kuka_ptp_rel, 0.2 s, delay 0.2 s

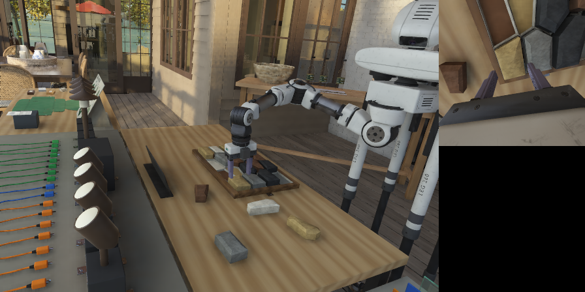R joints 67 105 -99 97 106 -83 117, 721 -172 73, -8 0 -100, -100 0 8, 65. Torso joints 584. Base. Camera 1261 737 564, -41 -84 -35, -91 41 8

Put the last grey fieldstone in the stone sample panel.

PTP_REL {A1 -7.20, A2 -0.01, A3 -0.32, A4 -3.92, A5 0.45, A6 0.46, A7 2.87}
GRIP(82.6)
